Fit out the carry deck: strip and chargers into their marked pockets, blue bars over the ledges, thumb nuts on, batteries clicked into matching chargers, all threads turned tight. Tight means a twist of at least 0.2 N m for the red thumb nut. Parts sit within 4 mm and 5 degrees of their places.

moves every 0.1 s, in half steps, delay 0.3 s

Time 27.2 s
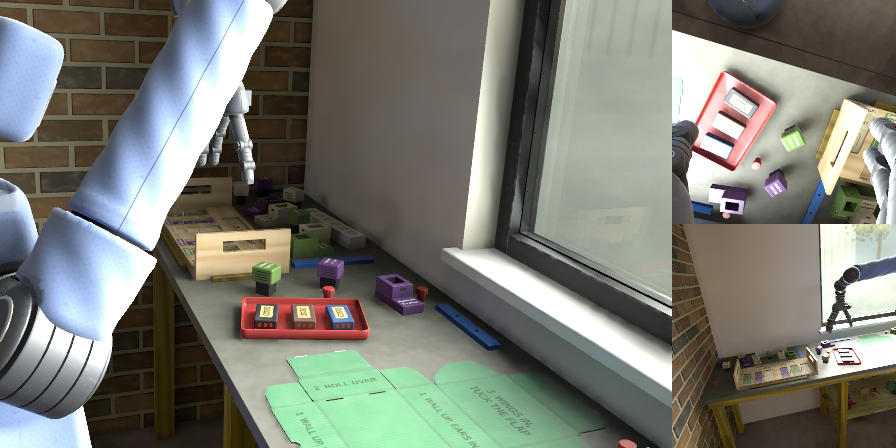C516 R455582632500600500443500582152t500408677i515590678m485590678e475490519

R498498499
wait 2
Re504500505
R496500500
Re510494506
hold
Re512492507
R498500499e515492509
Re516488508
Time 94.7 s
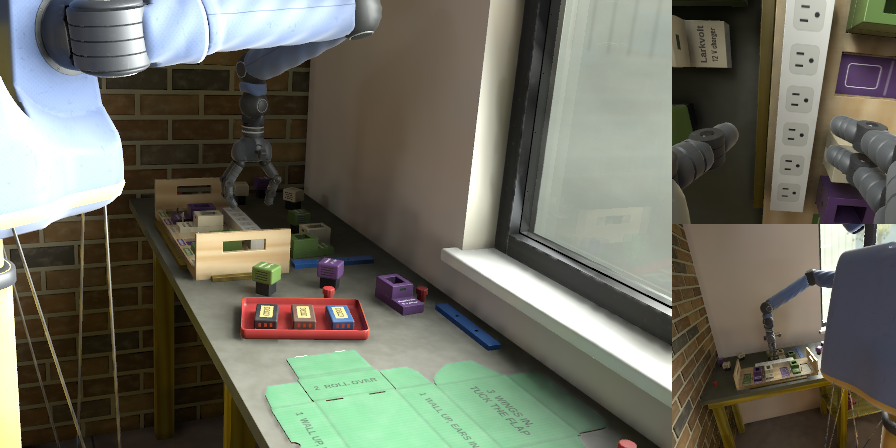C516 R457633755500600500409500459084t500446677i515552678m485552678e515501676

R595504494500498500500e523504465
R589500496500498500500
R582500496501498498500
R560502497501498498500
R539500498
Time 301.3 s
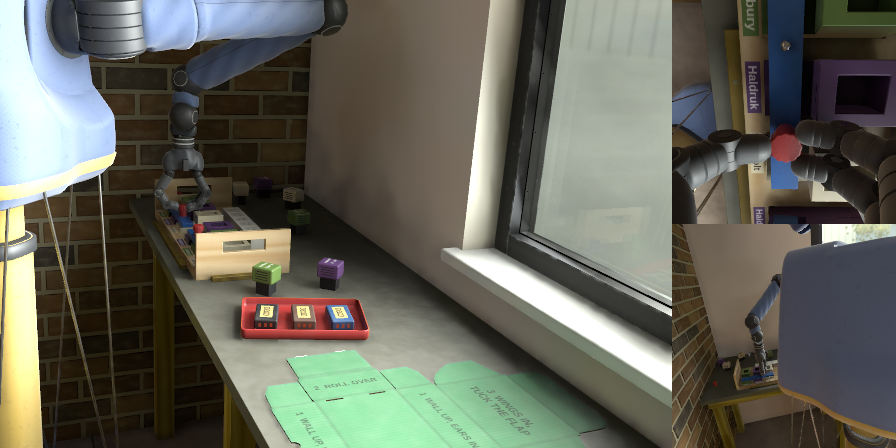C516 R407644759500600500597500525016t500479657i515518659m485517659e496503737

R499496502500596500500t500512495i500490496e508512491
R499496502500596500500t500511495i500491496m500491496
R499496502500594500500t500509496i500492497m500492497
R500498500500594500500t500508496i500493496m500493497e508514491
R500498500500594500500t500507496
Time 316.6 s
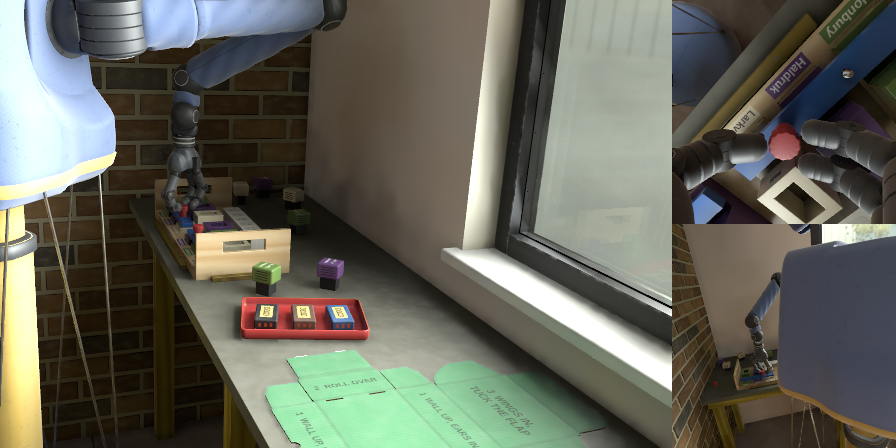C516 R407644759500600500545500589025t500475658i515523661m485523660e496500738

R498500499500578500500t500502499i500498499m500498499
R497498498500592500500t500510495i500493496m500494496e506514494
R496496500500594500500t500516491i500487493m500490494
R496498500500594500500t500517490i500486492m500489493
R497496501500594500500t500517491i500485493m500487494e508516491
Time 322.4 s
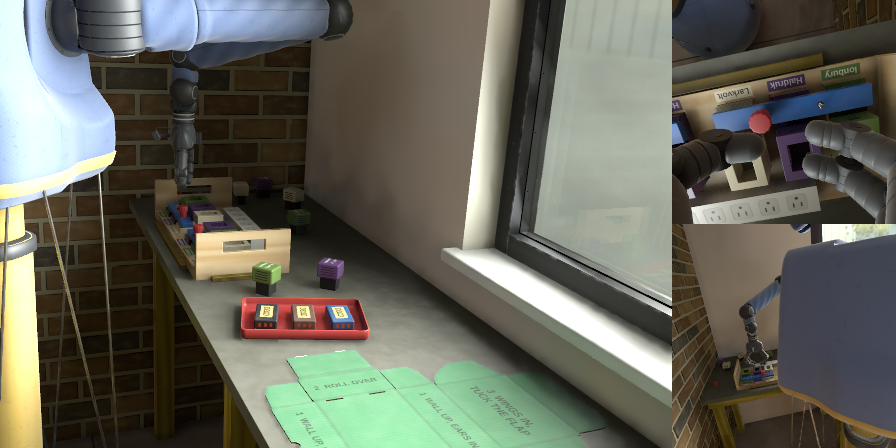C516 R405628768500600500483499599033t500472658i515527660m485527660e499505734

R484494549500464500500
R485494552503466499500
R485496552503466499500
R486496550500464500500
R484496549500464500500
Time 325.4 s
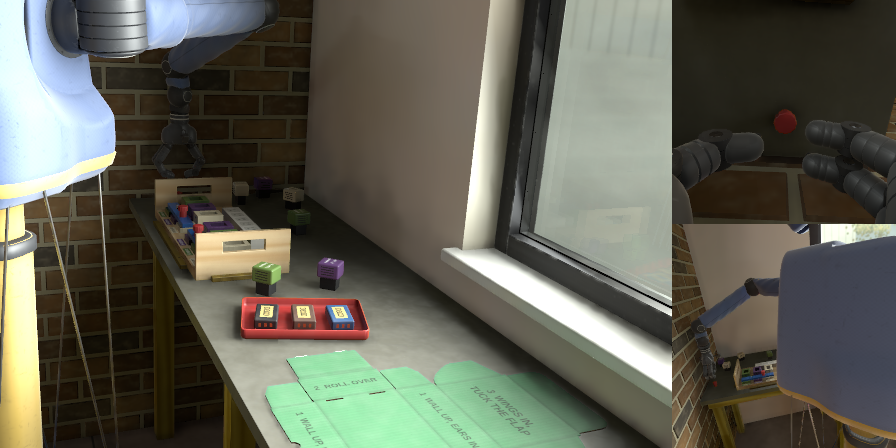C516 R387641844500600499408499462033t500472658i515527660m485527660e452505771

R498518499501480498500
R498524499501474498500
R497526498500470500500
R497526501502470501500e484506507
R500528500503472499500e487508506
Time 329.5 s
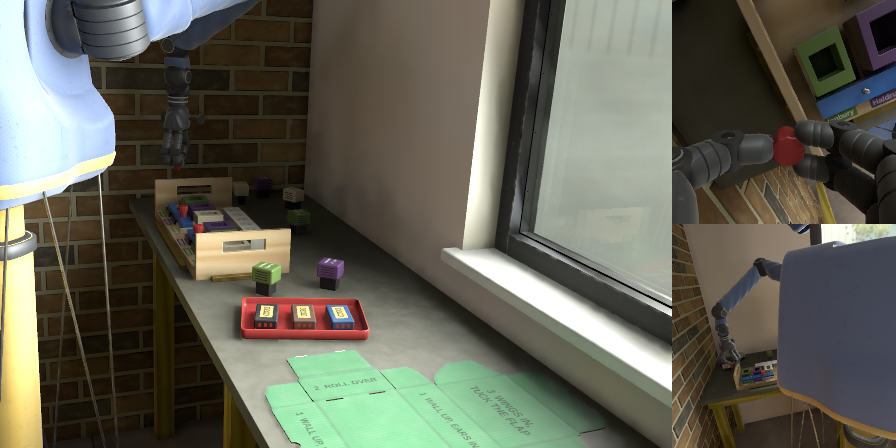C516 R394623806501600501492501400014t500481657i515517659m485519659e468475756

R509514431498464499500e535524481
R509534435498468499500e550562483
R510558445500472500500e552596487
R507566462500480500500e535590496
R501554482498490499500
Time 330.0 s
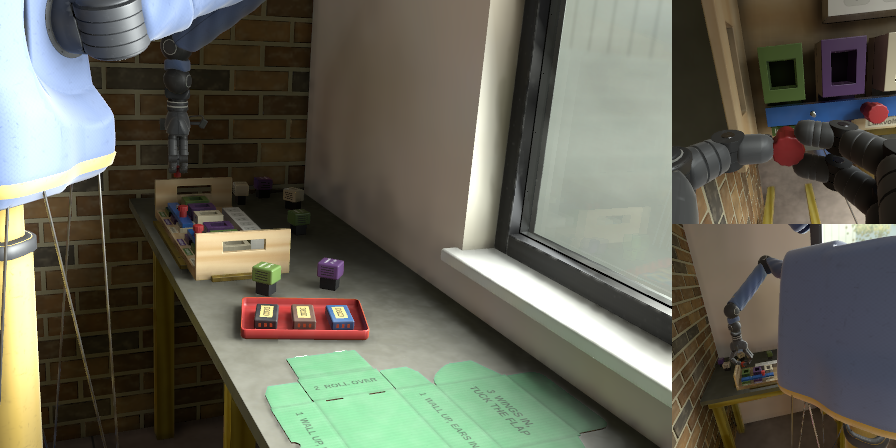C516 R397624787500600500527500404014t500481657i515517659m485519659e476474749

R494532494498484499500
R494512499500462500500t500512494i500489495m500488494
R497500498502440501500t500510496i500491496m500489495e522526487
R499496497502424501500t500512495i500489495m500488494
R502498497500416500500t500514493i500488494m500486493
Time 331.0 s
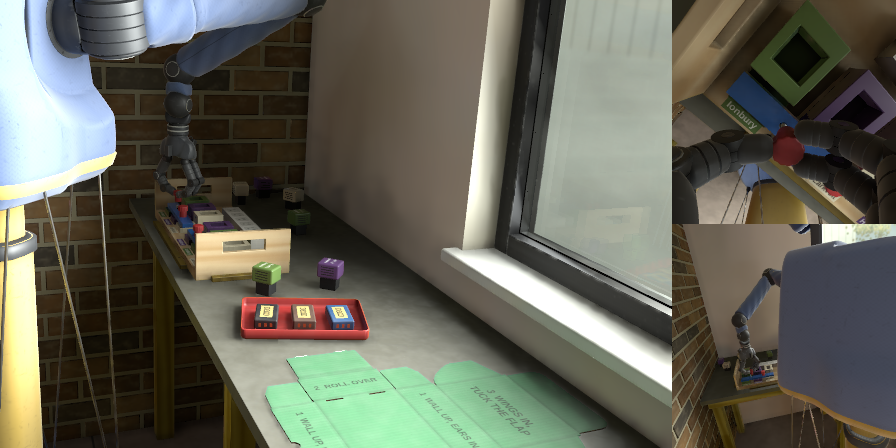C516 R399639778500600500593500464014t500481658i515517659m485518659e482491749

R498498499500408500500
R497498498500420500500e510516495
R498498499500436500500e521528489
R498498499500462500500
hold
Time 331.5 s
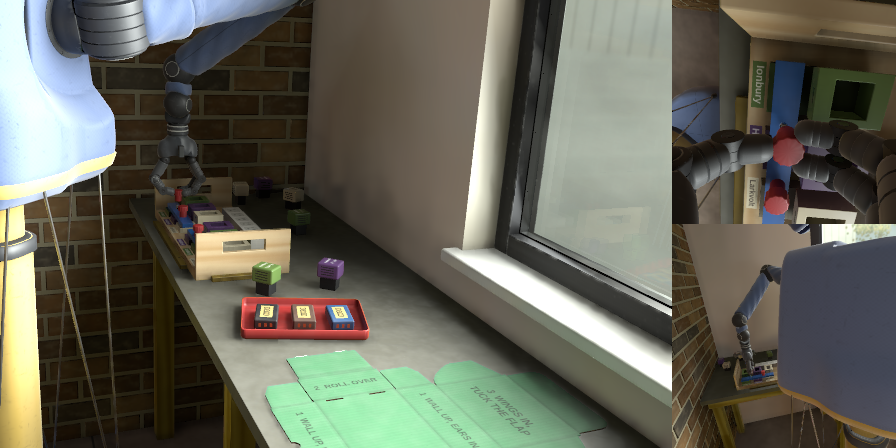C516 R399639778500600500587500550014t500481658i515517659m485518660e479486751

Rt500514493i500488494m500486493
Rt500511495i500490496m500489494
R498498499t500510495i500491496
R498504496m500489495
R497512493
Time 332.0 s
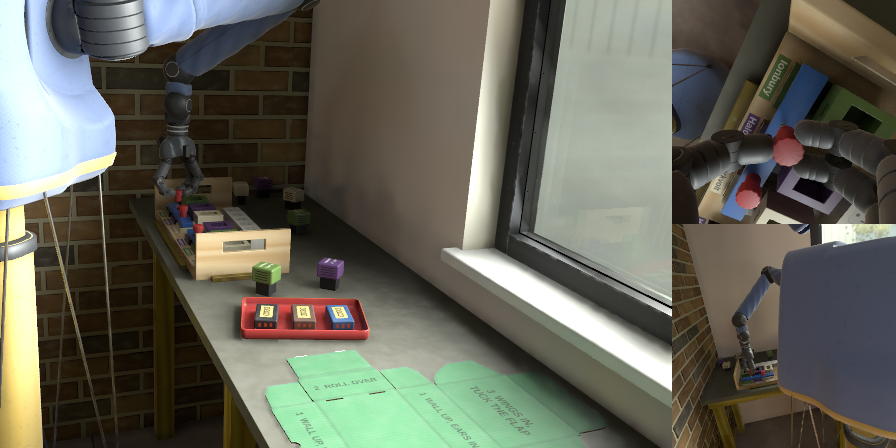C516 R399639778500600500567500574014t500481658i515517659m485518660e481489750

R498516496
R497514498
R497514498
R498512499
R498506499
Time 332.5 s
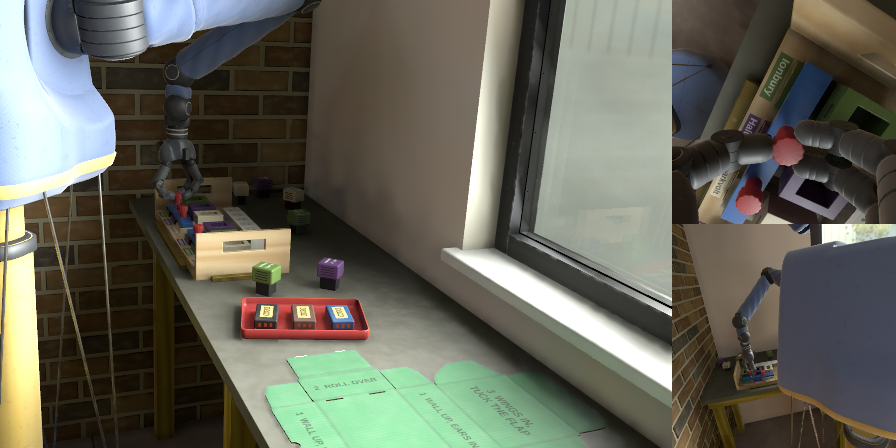C516 R399641778500600500567500574015t500481658i515518660m485518660e481491750

Rt500512494m500489494
Rt500514493i500489495m500488494
Rt500515492i500488494m500486493
R498500499500498500500t500513493i500490495m500489494
Rt500505498i500496498m500495498
Rt500499500i500501500m500501500
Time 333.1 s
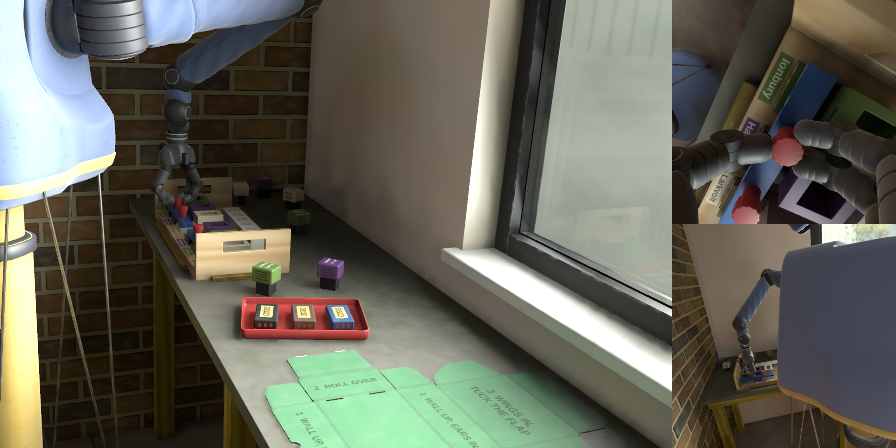C516 R399644778500600500567500574015t500480658i515517659m485518659e481493751

Rt500498500i500502500m500502500
Rt500497500i500503500m500503500
Rt500496500i500504500m500504500
hold
Ri500503500
hold
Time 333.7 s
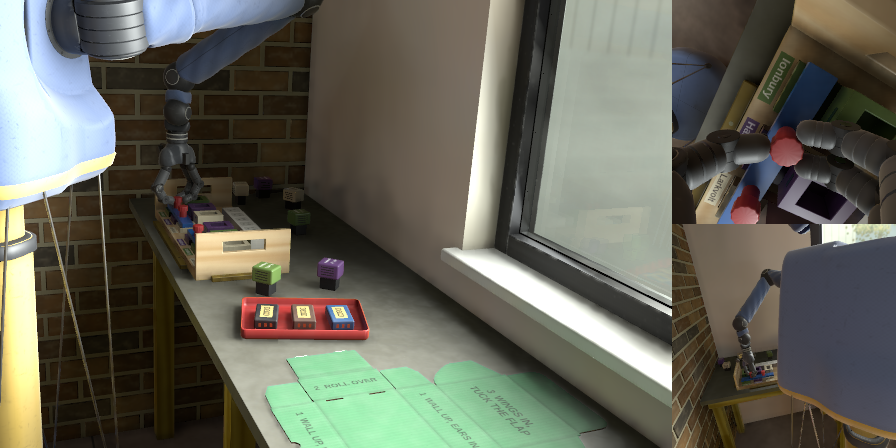C516 R399645778500600500567500574020t500477658i515520659m485520659e481493751

hold
hold
R498494499
R501492498t500500501i500501501m500501501
R499492497
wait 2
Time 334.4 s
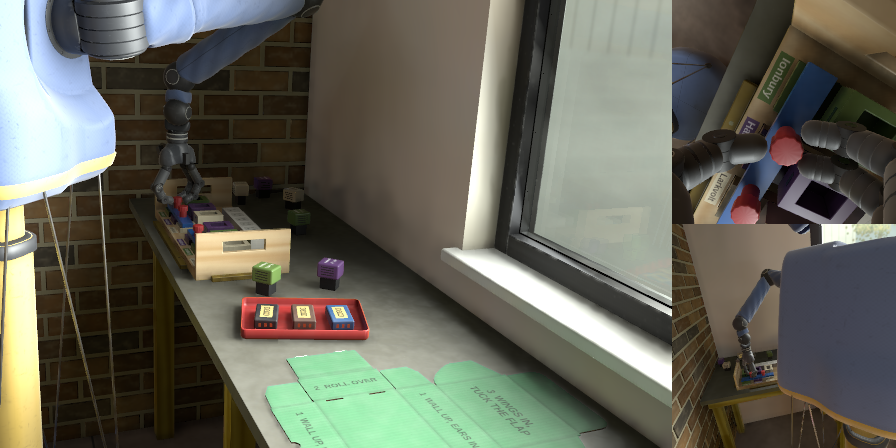C516 R399644778500600500567500574026t500475658i515523659m485523659e481493751

hold
R497498501500502500500t500505500i500495500m500495500
R498498499500504500500
R498498499500508500500t500505500i500495500m500495500
R498498499500518500500t500500499i500499499m500500499
R498498499500550500500t500506496i500495497m500496497
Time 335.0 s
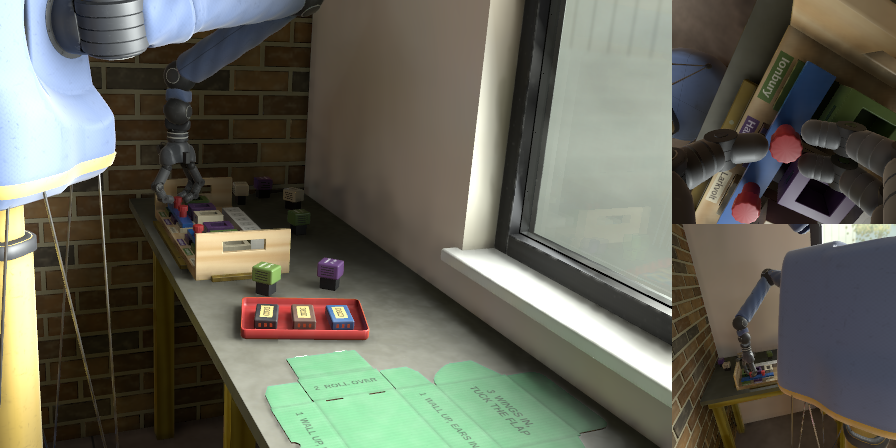C516 R399644778500600500568500574023t500477659i515522660m485522660e481492751

R497498501500580500500t500513492i500490494m500491495e508520495
R497498501500592500500t500516491i500488494m500489495
R497496501498594499500t500514492i500490495
R497496501498594499500t500515492i500489495m500489496
R497496501500594500500t500514493i500490496m500490496e509522494
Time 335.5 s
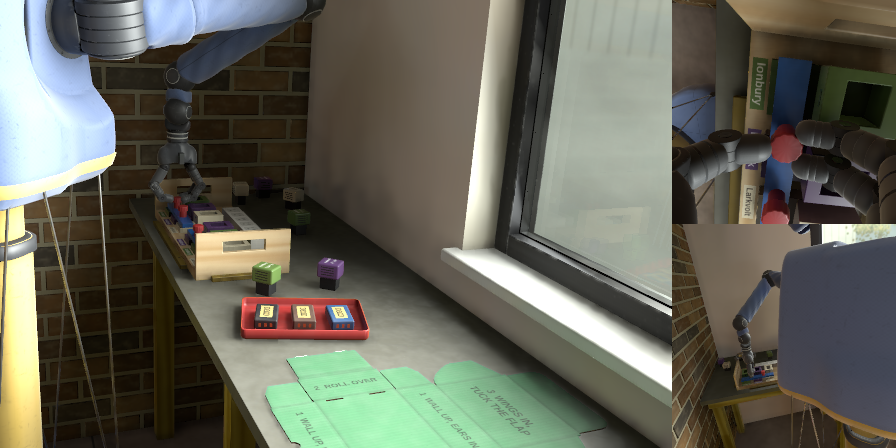C516 R399644778500600500590500544017t500479658i515518659m485517658e483495750

R497496501500594500500t500513493m500491496
R499498502500594500500t500512494i500491496
R500498500500594500500t500510495i500492497m500493497e513524489
R500498500500594500500t500509495i500493497
R500498500500594500500i500494497m500494497
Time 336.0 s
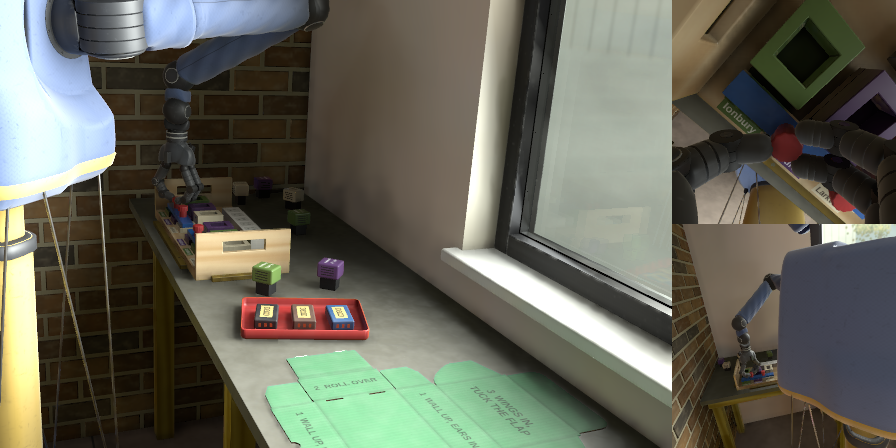C516 R399644778500600499586499449015t500480658i515518659m485517659e485501749

R500498500501594498500t500508496e512520491
R501498498501594498500
R499498497500594500500
R499498497500596500500i500494498m500495498
R499498497500594500500
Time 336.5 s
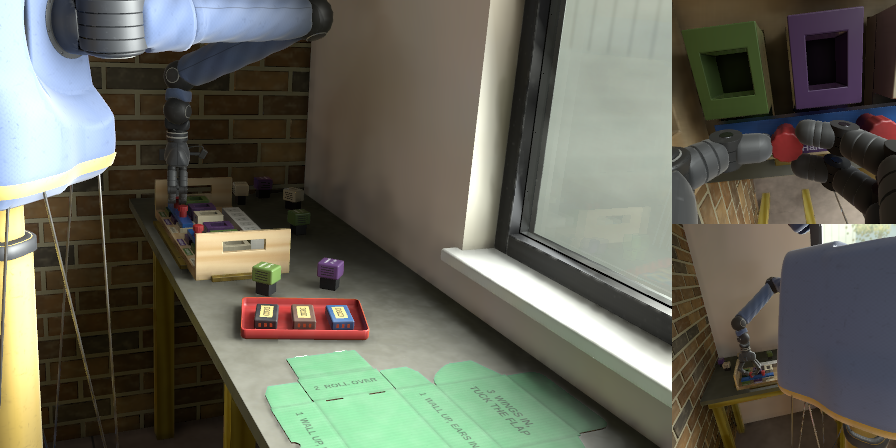C516 R399644779500600499513499401016t500479658i515518660m485517659e488507747

R499498497500594500500
R499498497500594500500e507510492
R498498496498594499500
R498498496498594499500t500507497
R498498496500594500500m500495497e509522489
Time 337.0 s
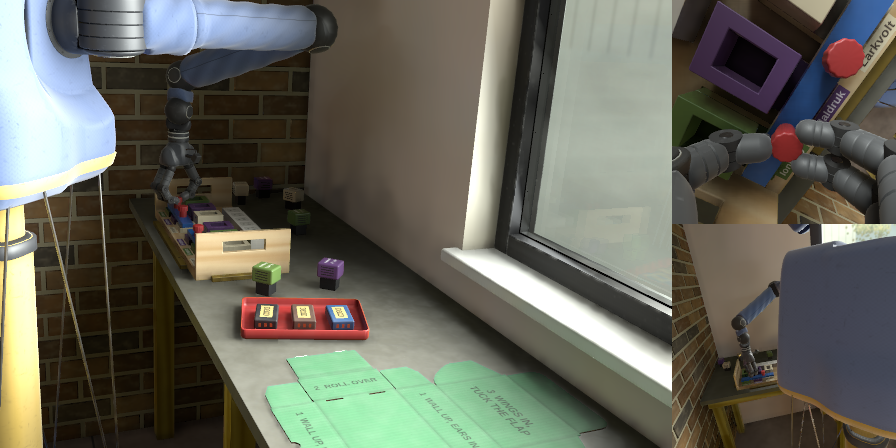C516 R399644779500600499436499423016t500479658i515518660m485517659e491514744

R498498496501594498500i500495497
R498498496501594498500
R496498495500594500500e508516491
R496498495498594499500
R495498497498594499500
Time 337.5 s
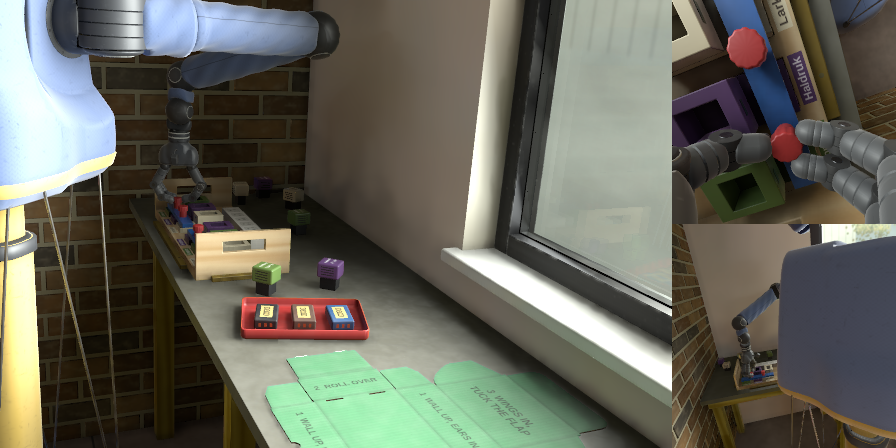C516 R400644779500600500401500512016t500479658i515518660m485517659e492518742

R495498497500594500500e508520491
R495498497500594500500i500494498m500494497
R495498497500594500500t500508497
R494498499500586500500t500508496m500493496e503512495
R496498500500550500500i500493497
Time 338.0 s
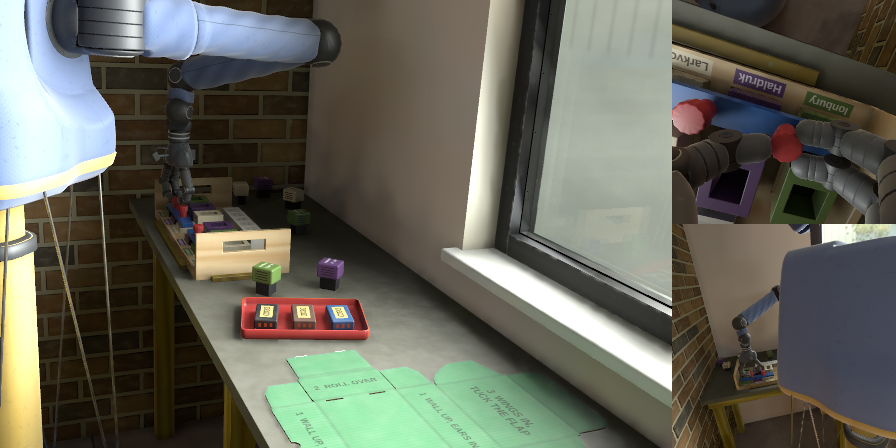C516 R400644778500600500448500586016t500479658i515519660m485517659e494523741

R496498500
R496496500500502500500
hold
hold
Rt500506497i500495498m500495497e500494500
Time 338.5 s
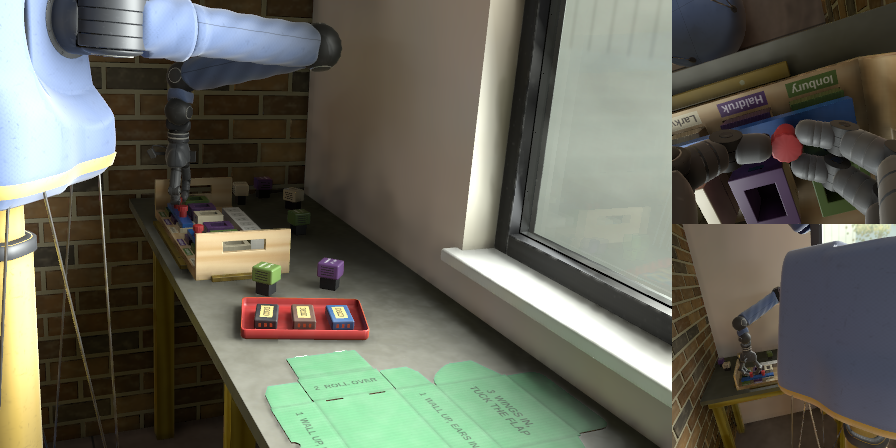C516 R400644778500600501495499600016t500479658i515518660m485517659e494525740

R497494498500496500500t500502499i500499499m500499499e499482502
R496494500500490500500t500499500i500501500m500501500e497472505
R496494500500480500500t500497500i500502500m500502500e497472505
R497494501500450500500t500496500i500503500m500504500
R498496499500420500500e500484500
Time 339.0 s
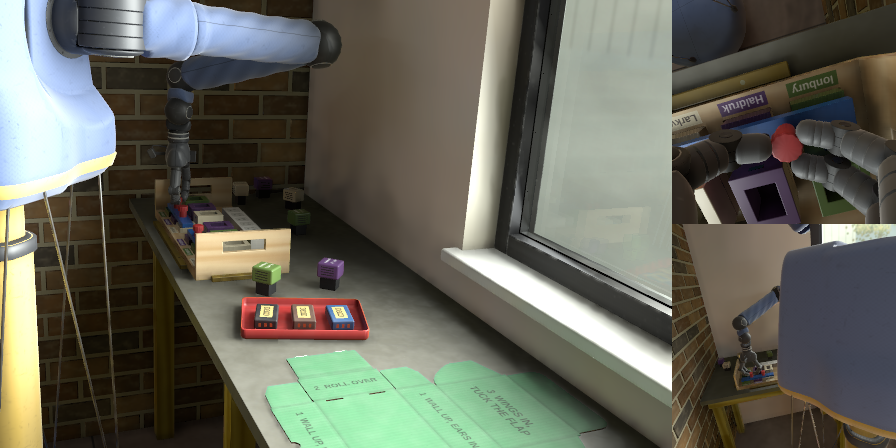C516 R400644778500600501494499600017t500479658i515519660m485518659e494523740

R498498499500408500500
R498498499500406500500i500502500m500502501
R498500499500406500500e498480503
R497496501501406498500
R497496501501406498500m500501501
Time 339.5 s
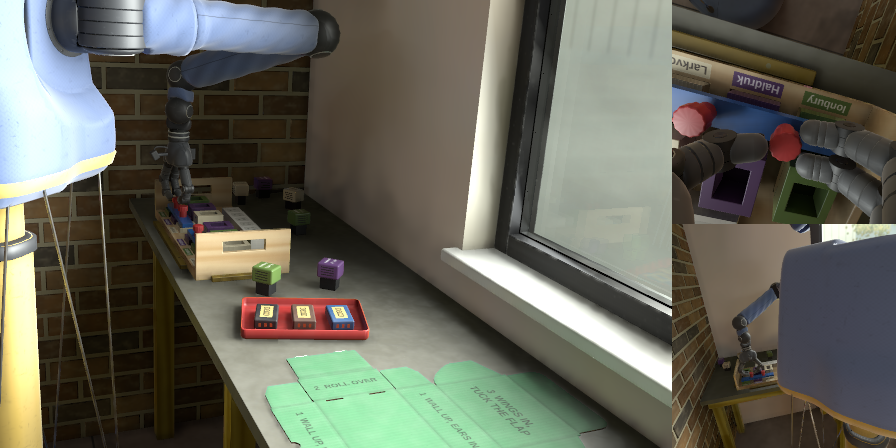C516 R399644778499600500436499577024t500475658i515522660m485522659e493517742

R497496501500410500500e499482502
R497498501500412500500
R498498499500412500500m500501500e501504498
R497498498500408500500
R496496500502406501500
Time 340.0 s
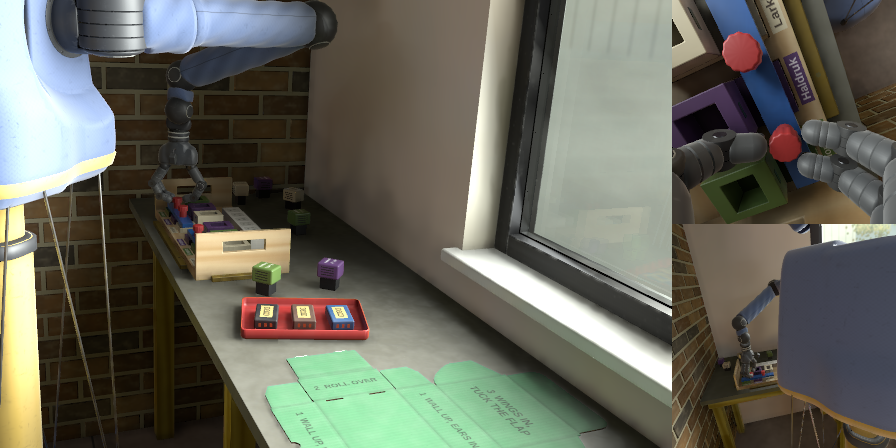C516 R400644778500600500400500507026t500475658i515524660m485523660e491512744

R496496500502406501500e495478504
R497500498500406500500
R496498500501406498500
R496498500501406498500
R498496499500406500500e492478505
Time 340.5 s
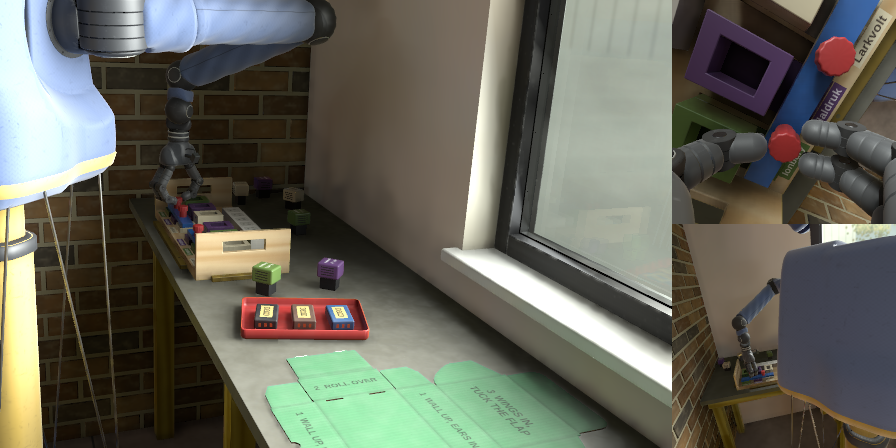C516 R399643778499600499438499421027t500475658i515524660m485524660e490509745

R498498496500406500500
R497496498502406501500
R497496498502406501500e493476503
R497498498500406500500
R497498498500406500500
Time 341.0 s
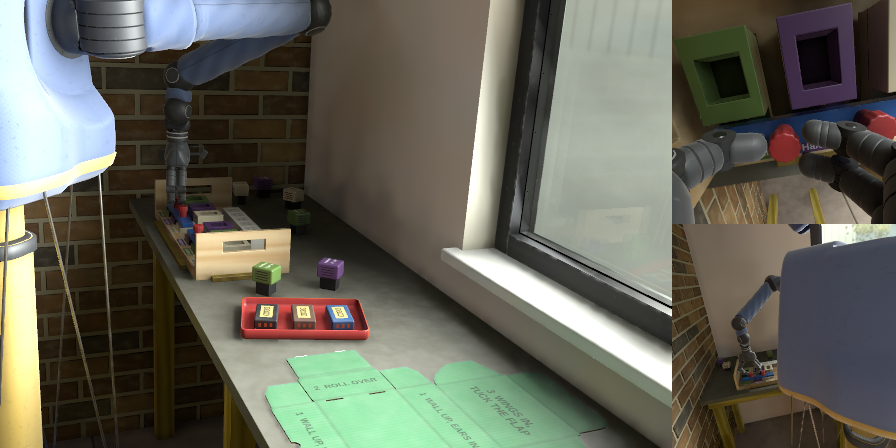C516 R399644778500600500524499403027t500475658i515524660m485524660e486504748

R497498498500406500500
R498498496500406500500e493480503
R498498496502408501500
R497496498502406501500e492478502
R499496497500406500500
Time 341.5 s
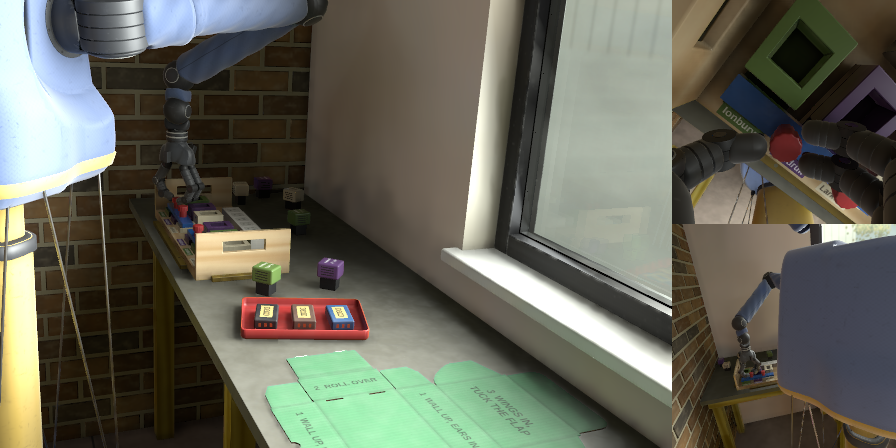C516 R399644778500600500591500459027t500475658i515524660m485524660e484498749

R498496499500406500500
R498498499500406500500e487478506
R498498499500410500500
R498498499502442501500
hold
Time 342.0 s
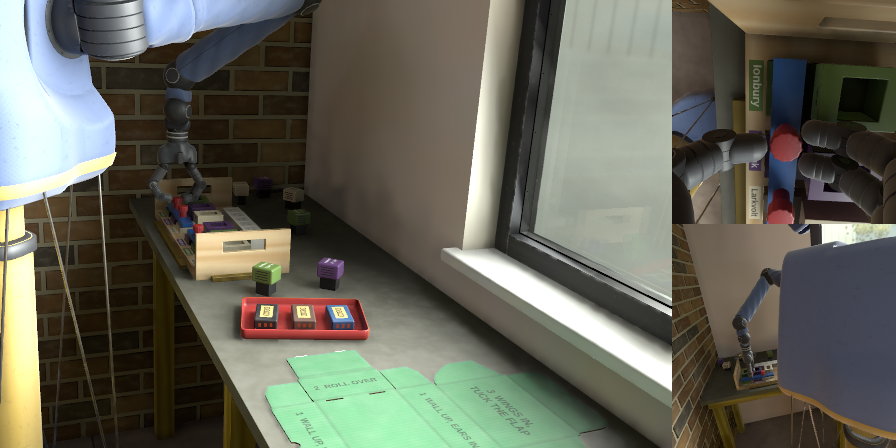C516 R399644778500600500588500547027t500475658i515524660m485524660e481492751

R499498497500498500500
hold
Rt500504500i500497500m500497500
Rt500505500i500495500m500495500e507510497
R497498501501502498500t500505500i500495500m500495500e513520494
R498498499501508498500t500499500i500500499m500500499e517528491
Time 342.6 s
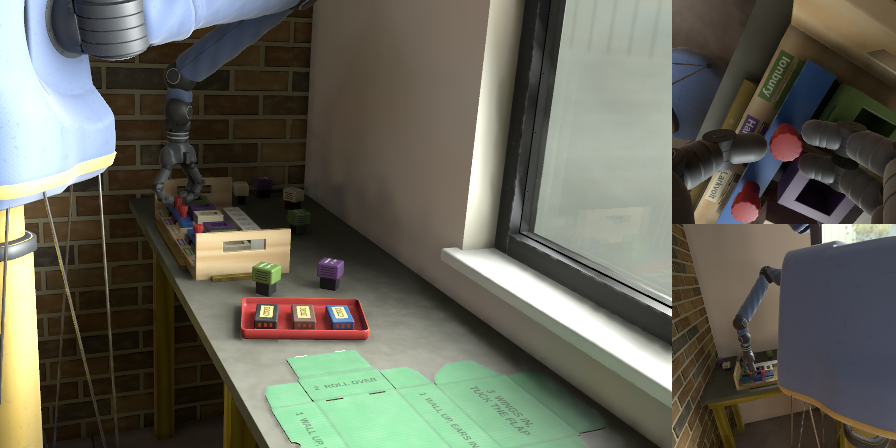C516 R399644778500600500567500574027t500475658i515524660m485524660e479488752

R498498499500518500500t500504497i500497498m500497498e518530490
R497498501500546500500t500511493i500492495m500492495
R497498501500576500500t500516491i500487494m500487494
R497498501500592500500m500490495
R497496501500596500500t500516492i500486494m500489496
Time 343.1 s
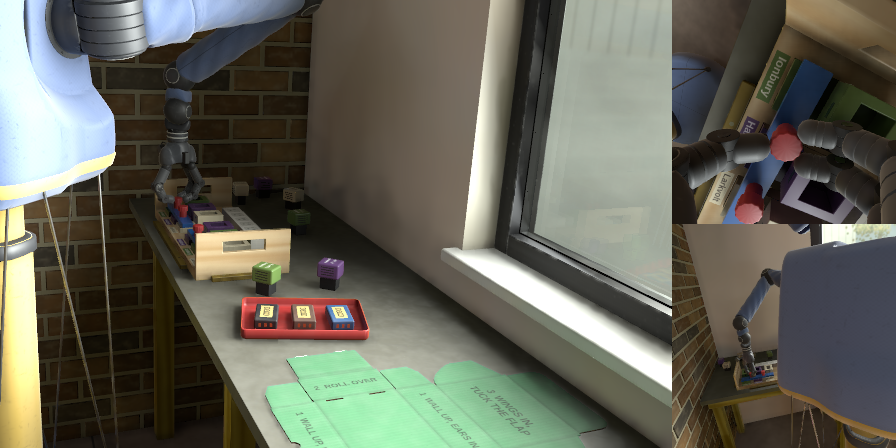C516 R399644778500600501572500569020t500478658i515520660m485520659e481493750

R497496501498594499500t500515492i500487494m500490496e510520495
R497498501499594502500t500514493m500491496
R497498501500596500500t500513493i500489495m500492496
R497498501500594500500t500512494i500490495m500493497e512526491
R499498502499594502500t500510495i500491496m500494497
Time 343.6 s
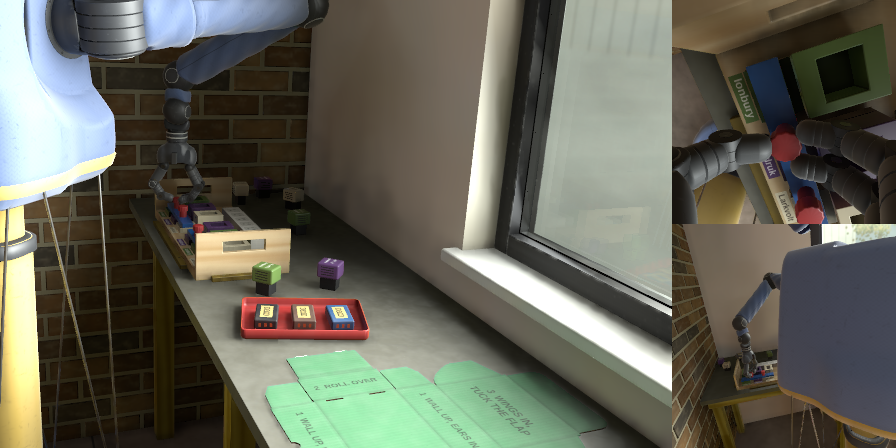C516 R399644778501600500600499494016t500479658i515519660m485517659e484499749

R500498500499594502500e518522485
R500498500500594500500t500509495
R500500500500596500500i500492496m500495497
R500500500502596501500e515524486
R501498498500594500500t500509496m500495498
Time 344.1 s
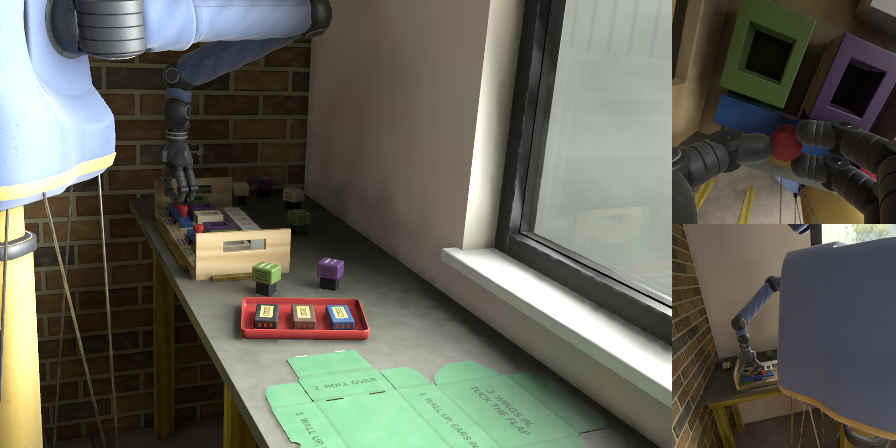C516 R399644778500600499564499423016t500479658i515519660m485517659e487506747

R501498498500594500500
R501498498501594498500
R499498497501592498500
R499500497500588500500
R499500497500588500500
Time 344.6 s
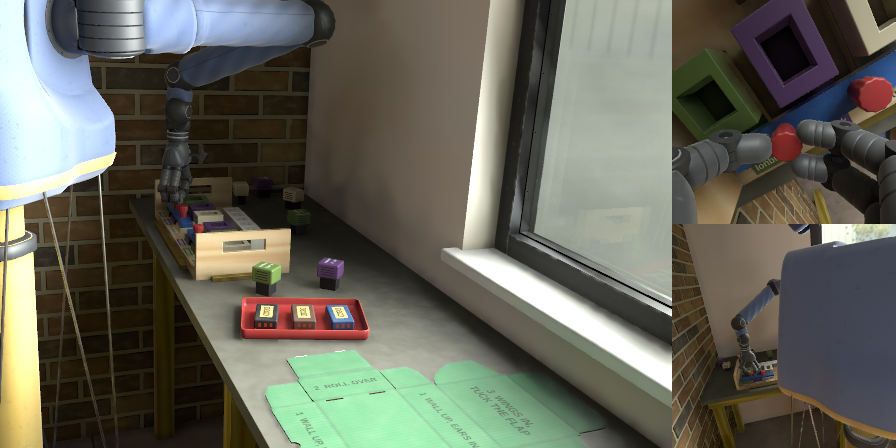C516 R399644779500600499469499405016t500479658i515519660m485517659e490512745

R500498496500592500500e503488499
R499500495500594500500
R498500496501592498500
R498498496500594500500e508516491
R498498496498594499500
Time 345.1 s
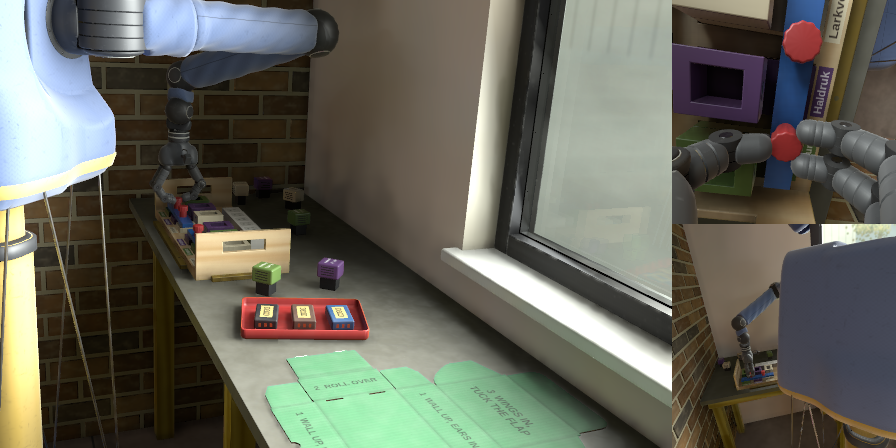C516 R399644779499600499407499463016t500479658i515519660m485517659e492515743

R498500496498594499500
R496500495501594498500e507520492
R496500495501594498500
R495500497498594499500
R495500497498594499500e506518494
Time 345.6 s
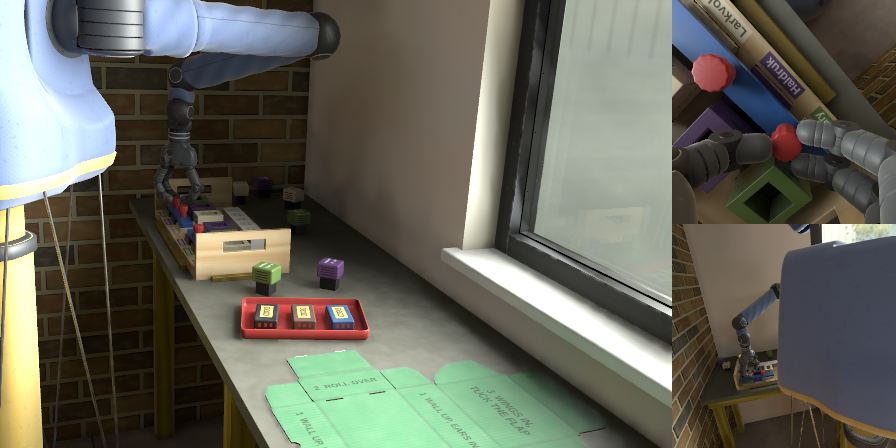C516 R400644778499600500413499550016t500480658i515519660m485517659e493519741

R495500497498590499500
R497500498498562499500
R497500498500524500500
R497500498500504500500
hold
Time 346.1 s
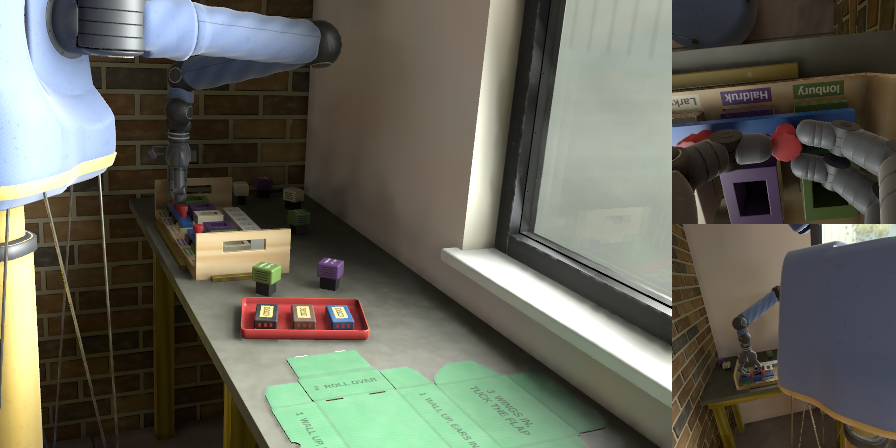C516 R400644778500600500484499599016t500480658i515519660m485517659e494524740

Rt500507497i500492497m500495498
R496498500t500503499i500497499m500498499e498486503
R496494500498496499500t500499500i500501500m500501500e496478507
R496494500498492499500t500498500i500502500m500502500e496476507
R496496500500484500500t500497500i500503500m500503500e497472505
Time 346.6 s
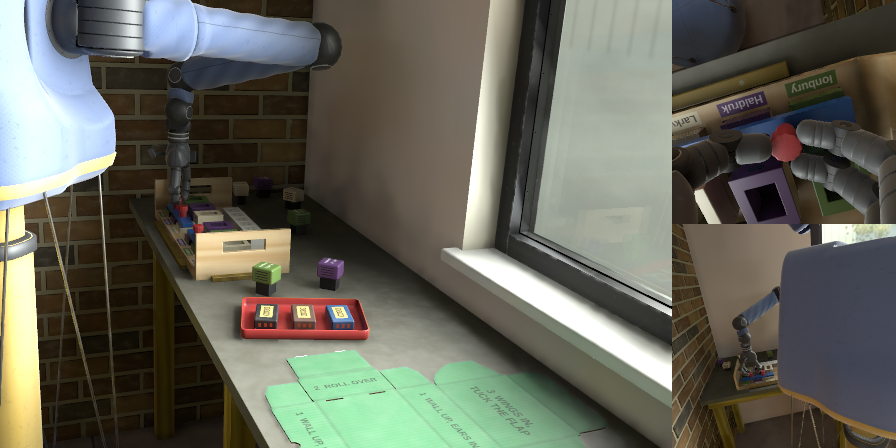C516 R400644778499600501496499600016t500479658i515519660m485517659e494525740

R498496499500456500500i500503500m500503500
R498496499500424500500t500498499m500503500
R498498499500410500500
R498498499500406500500e497476505
R497498501500406500500t500500501m500501501
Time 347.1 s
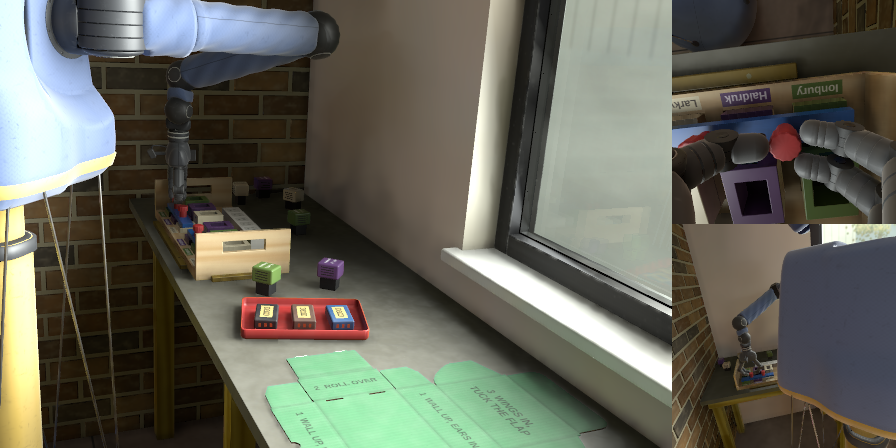C516 R399643778500600500470500596023t500476658i515523660m485520659e493518742

R497496501502406501500m500502501e496480502
R498498499502406501500
R498496499501408498500e504498498
R497496501501412498500
R496498500500412500500
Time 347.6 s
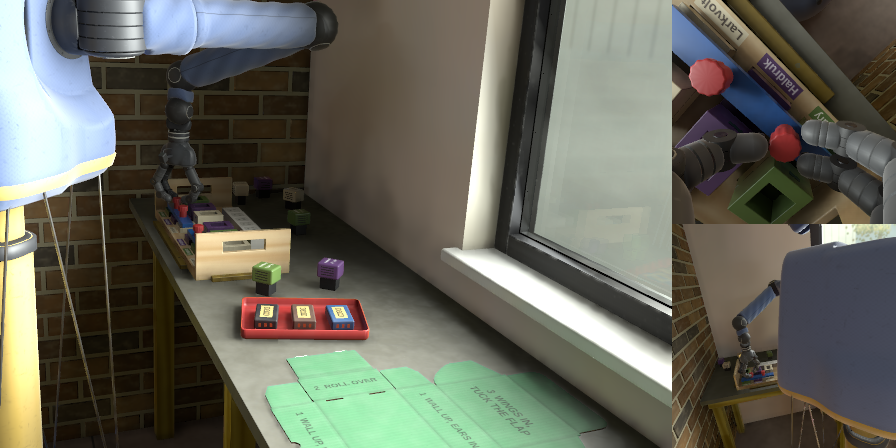C516 R399644778499600500407499536025t500475659i515523660m485523660e491513744

R496498500500410500500e495486504
R496498500500408500500
R496496500500406500500e494478506
R498498499501406498500
R497498501503406499500
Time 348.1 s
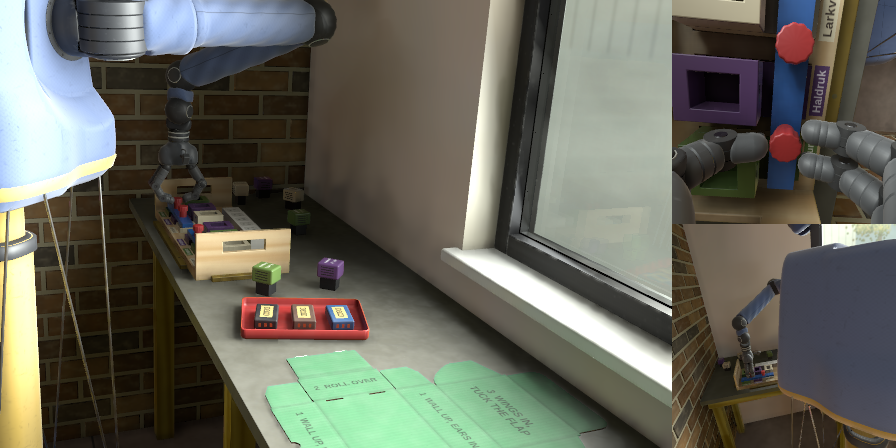C516 R400644778500600499408499460026t500475659i515523660m485523660e490510745

R497500498500406500500e492484505
R497496498500406500500
R497496498502406501500e493476503
R497496498500406500500
R497496498500406500500
